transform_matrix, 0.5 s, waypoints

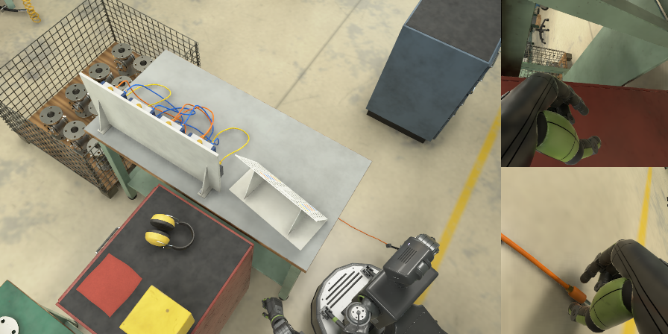R 51 -530 25, -26 -7 -96, 32 -95 -2, 17, tips 15 24 124, 15 70 125, 7 43 74, -10 40 66, -22 39 60. L 315 451 651, 41 28 -87, -57 82 0, 18, tips 15 -24 125, 15 -71 126, 6 -44 75, -10 -40 66, -22 -39 59. Base. Camera 147 773 2550, 34 -34 -88, -66 -75 3
right matrix: 0.913 0.316 -0.259 0.051 0.309 -0.949 -0.065 -0.530 -0.266 -0.021 -0.964 0.025; gripper: 0.017; thumb: 0.015 0.024 0.124; index: 0.015 0.070 0.125; middle: 0.007 0.043 0.074; ring: -0.010 0.040 0.066; little: -0.022 0.039 0.060
left matrix: -0.713 -0.567 0.412 0.315 -0.492 0.824 0.281 0.451 -0.499 -0.002 -0.867 0.651; gripper: 0.018; thumb: 0.015 -0.024 0.125; index: 0.015 -0.071 0.126; middle: 0.006 -0.044 0.075; ring: -0.010 -0.040 0.066; little: -0.022 -0.039 0.059
base: 0.000 0.000 0.000

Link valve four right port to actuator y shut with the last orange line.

right matrix: 0.913 0.316 -0.259 0.051 0.309 -0.949 -0.067 -0.530 -0.267 -0.019 -0.963 0.018; gripper: 0.015; thumb: 0.015 0.027 0.124; index: 0.015 0.067 0.125; middle: 0.006 0.043 0.074; little: -0.021 0.039 0.059
left matrix: -0.713 -0.567 0.412 0.315 -0.492 0.824 0.282 0.451 -0.499 -0.002 -0.866 0.651; little: -0.021 -0.039 0.059
base: 0.000 0.000 -0.001
